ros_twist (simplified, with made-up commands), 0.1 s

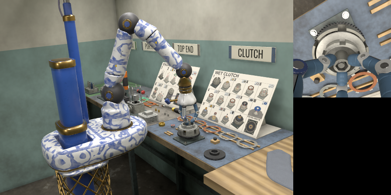R 341 -215 95, 6 2 -100, 84 54 6, 20, tips 0 -19 146, 16 9 145, -15 9 146. Base. Camera -453 -1221 580, 48 84 -27, 86 -51 -8

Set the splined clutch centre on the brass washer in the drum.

twist: {linear: {x: -0.005, y: -0.007, z: -0.024}, angular: {x: 0.00, y: 0.04, z: 0.00}}
gripper: {position: 0.005}
thumb: {thumb_x: 0.000, thumb_y: 0.000, thumb_z: 0.000}
index: {index_x: 0.000, index_y: 0.000, index_z: 0.000}
middle: {middle_x: 0.000, middle_y: 0.000, middle_z: 0.000}
cmd_vel: {linear: {x: 0.000, y: 0.000}, angular: {z: 0.00}}
